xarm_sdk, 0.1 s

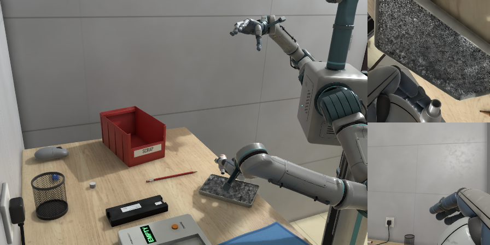R 356 -103 387, 8 83 -55, 75 31 59, 93, tips 15 -10 122, 21 103 119, 4 105 123, -13 105 119, -28 101 98. L 416 316 61, 69 -70 -15, 58 43 69, 16, tips 15 -29 123, 23 -57 122, 7 -62 124, -8 -29 64, -17 -31 56. Camera 409 1259 576, 13 -92 -38, -99 -15 3
right.set_servo_cartesian([356.1, -103.3, 386.9, 133.1, -36.7, 145.3])
right.set_gripper_position(850)
right.move_thumb(14.8, -9.7, 122.0)
right.move_index(21.3, 103.4, 119.1)
right.move_middle(3.9, 105.1, 122.9)
right.move_ring(-12.6, 105.4, 119.5)
right.move_little(-28.4, 101.5, 98.4)
left.set_servo_cartesian([416.0, 315.8, 60.9, 101.9, 44.8, 53.0])
left.set_gripper_position(144)
left.move_thumb(15.1, -28.6, 122.8)
left.move_index(23.1, -57.3, 121.8)
left.move_middle(6.6, -61.5, 123.7)
left.move_ring(-7.6, -28.8, 64.0)
left.move_little(-16.9, -31.1, 56.4)

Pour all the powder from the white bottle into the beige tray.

right.set_servo_cartesian([356.0, -103.4, 387.1, 133.1, -36.7, 145.3])
left.set_servo_cartesian([416.5, 317.1, 63.7, 98.2, 47.7, 50.9])
left.set_gripper_position(7)
left.move_thumb(15.6, -42.1, 118.6)
left.move_index(22.5, -52.0, 120.4)
left.move_middle(5.8, -54.9, 120.9)
left.move_ring(-7.9, -28.6, 63.3)
left.move_little(-16.3, -30.9, 57.5)
